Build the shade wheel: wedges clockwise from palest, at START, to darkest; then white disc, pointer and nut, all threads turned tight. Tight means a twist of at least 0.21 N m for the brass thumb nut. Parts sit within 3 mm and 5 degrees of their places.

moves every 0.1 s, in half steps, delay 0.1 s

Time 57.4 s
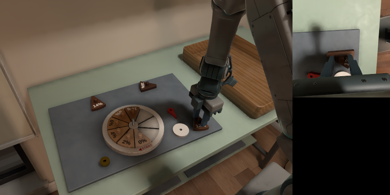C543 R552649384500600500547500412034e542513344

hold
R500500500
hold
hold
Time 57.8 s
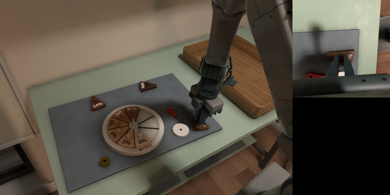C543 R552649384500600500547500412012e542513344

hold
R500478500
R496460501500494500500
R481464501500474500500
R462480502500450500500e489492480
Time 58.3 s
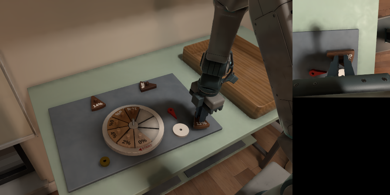C543 R551644384500600500550500414012e542509340

R448488507500428500500
R440488507500416500500
R439490505500414500500
R436492506500414500500
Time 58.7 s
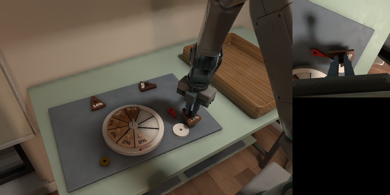C543 R540641385500600500588500453012e540509337

R436494506500412500500
R438494507500412500500
R438494507500412500500
R438494507500412500500
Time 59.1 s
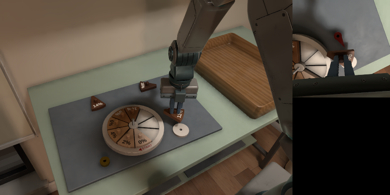C543 R526640386500600500599500517012e540509338

R436496506500412500500
R436498506500412500500
R436500506499414502500
R440502507499416502500
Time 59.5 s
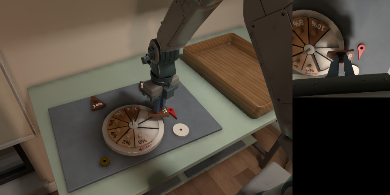C543 R512639388500600500567500574012e539512341

R449504505500428500500
R460506504500446500500
R477512502500472500500
R494514500
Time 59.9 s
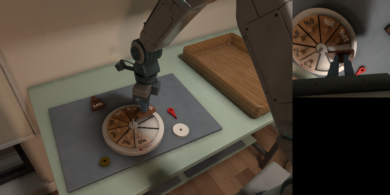C543 R502640389500600500525500597012e537515344

hold
R500502500500500500500
R500500500
hold
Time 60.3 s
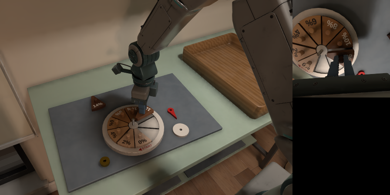C543 R502642389500600500524500597012e537516345

hold
R500502500
R500506500
R500510500
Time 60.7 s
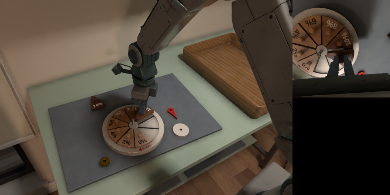C543 R502643389500600500524500597012e537516345

R500510500
R500510500
R500510500
R500512500
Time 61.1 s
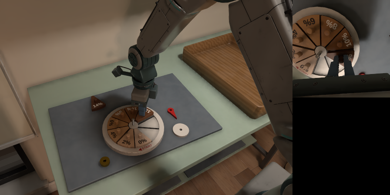C543 R502645389500600500524500597012e536517346

R500510500500500500512
R500506500
hold
hold
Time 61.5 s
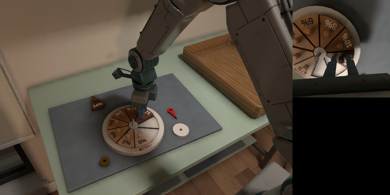C543 R502647389500600500524500597024e535518346

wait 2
R500474500
R495452503500504500510
R470460513500528500500
R440480524500554500500
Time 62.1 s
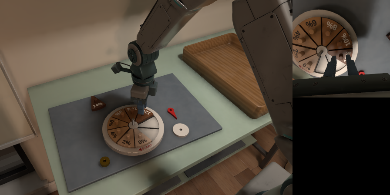C543 R499639390500600500532500595024e536516344

R415496533500574500500
R405500539500588500500
R402504541500592500500
R400508542502592501500
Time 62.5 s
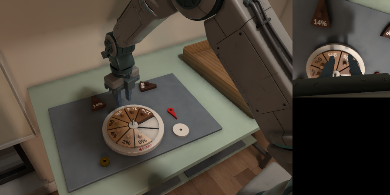C543 R480639398500600499581500558034e521526343

R401512540502592501500
R405514537500590500500
R428516531500568500500
R453514521502542501500
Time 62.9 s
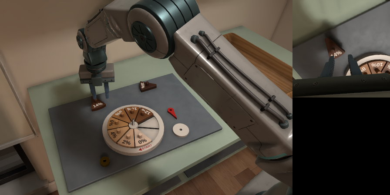C543 R460642405501600499600499501034e508543344

R479506511501520502500
R493502502501508502500
hold
hold
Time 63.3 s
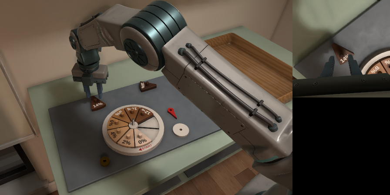C543 R457643406500600500600500490034e507547344

R502516501
R502530501
R502532501
R500520500
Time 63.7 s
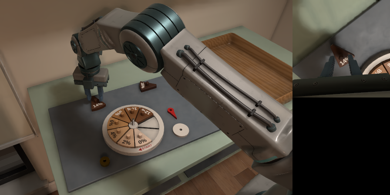C543 R458648406500600500600500491034e506549345

R500508500
hold
hold
R500500500500500500466
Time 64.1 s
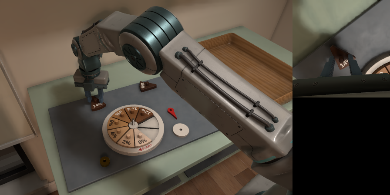C543 R458649406500600500600500491034e506550345

hold
hold
hold
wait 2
R500480500
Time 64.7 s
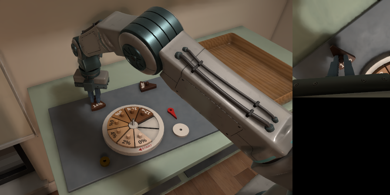C543 R458649406500600500600500491012e506550345

R505460497500496500500
R529456485500480500500
R555468473500462500500
R574472464500446500500
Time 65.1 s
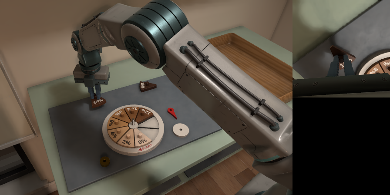C543 R462642404500600500600500501012e510539342

R583472458498438499500e549416478
R589472453499434498500e555422479
R589476453499434498500e562428483
R591482454498434499500e566434486
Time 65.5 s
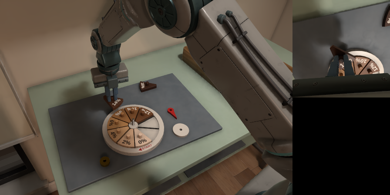C543 R479637395500600500589500546012e522522338

R591488454498434499500e565440488
R589498453501434498500
R584510456501436498500
R567524464498446499500
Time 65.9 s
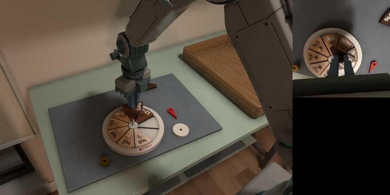C543 R499635385500600501556500583012e535511337

R548532475498460499500
R524530488500478500500
R507520496500492500500
R500510500
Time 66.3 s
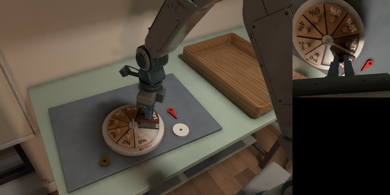C543 R508641381500600500534500594012e538511339

hold
R500500500
hold
hold
R500502500
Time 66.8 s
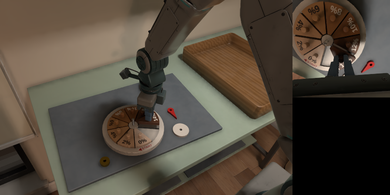C543 R508642381500600500534500594012e538512340

R500506500
R500510500
R500510500
R500510500
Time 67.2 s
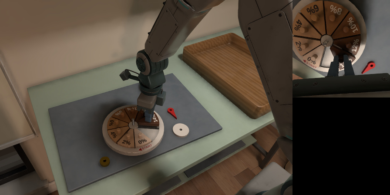C543 R508644381500600500534500594012e537513341

R501510498
R500510500
R500510500500500500512
R500506500
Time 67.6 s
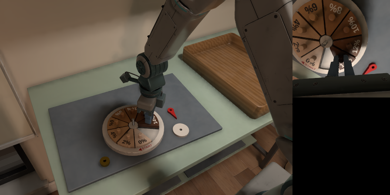C543 R508646381500600500534500594024e537514342

R500502500
hold
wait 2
R500474500
R500452506500506500510
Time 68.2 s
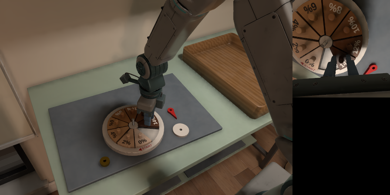C543 R508646381500600500534500594024e537513341

R501460535500530500500
R498482570500556500500
R497496598500578500500
R498500611500590500500
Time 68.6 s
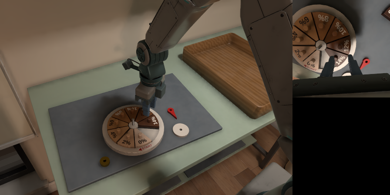C543 R507639391500600500559500580034e536515343

R499504615500596500500
R498508617500596500500
R499512615502596501500
R498514609502592501500
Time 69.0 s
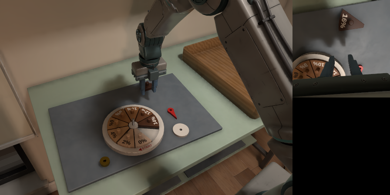C543 R506640416500600499598500522034e529529353

R499516584502570501500
R500514556500544500500
R499506527502522501500
hold
